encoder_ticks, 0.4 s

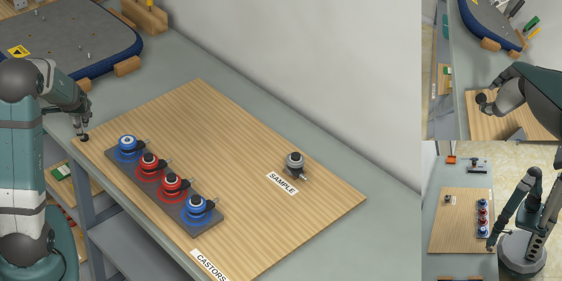R joints -68 17 120 5 0, 237 486 50, 0 0 -100, 37 93 0, 21, tips 15 21 124, 15 72 125, 7 44 74. Torso joints 478. Base. Camera 174 -992 1264, 22 72 -66, 96 -29 0
1271,2246,3416,2110,2046,21,15,21,124,15,72,125,7,44,74,478,0,0,2048

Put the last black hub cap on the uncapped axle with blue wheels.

1269,2272,3422,2077,2047,18,16,26,124,15,68,125,7,44,74,478,0,0,2048
